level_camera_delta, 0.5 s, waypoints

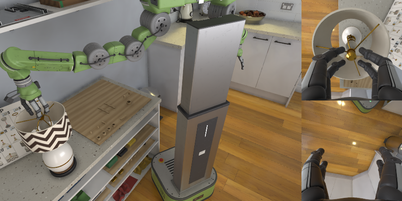R 619 790 1453, 0 100 0, -94 0 34, 126, tips 18 -74 147, 18 74 147, -18 74 147, -18 -74 147. L -507 582 688, 0 100 0, -85 0 53, 32, tips 18 24 147, 18 -24 147, -18 -23 146, -18 24 146. Base. Camera 1734, -2 61 79, 100 3 0

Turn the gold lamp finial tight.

R500500500i500500500m500500500r500500500 L500500501499387500501t500500500i500500500m500500500r500500500 B500500500
